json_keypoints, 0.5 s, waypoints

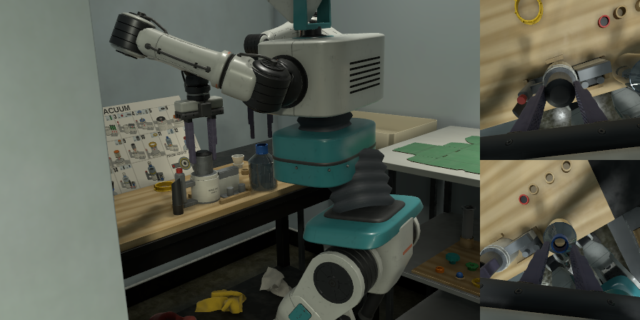R 309 -103 186, 0 0 -100, -79 -62 0, 40. L 390 73 147, 0 0 -100, -38 -93 0, 52. Base. Camera -576 1148 512, 59 -76 -25, -80 -60 -6
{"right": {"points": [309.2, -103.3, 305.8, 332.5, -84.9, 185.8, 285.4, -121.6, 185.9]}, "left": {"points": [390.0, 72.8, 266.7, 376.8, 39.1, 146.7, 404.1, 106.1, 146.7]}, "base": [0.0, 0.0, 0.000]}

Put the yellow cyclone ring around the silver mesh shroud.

{"right": {"points": [309.3, -103.4, 306.1, 332.5, -84.9, 186.0, 285.4, -121.6, 186.1]}, "left": {"points": [390.3, 72.9, 265.3, 370.4, 23.3, 145.4, 410.5, 121.8, 145.2]}, "base": [-0.2, 0.0, 0.000]}
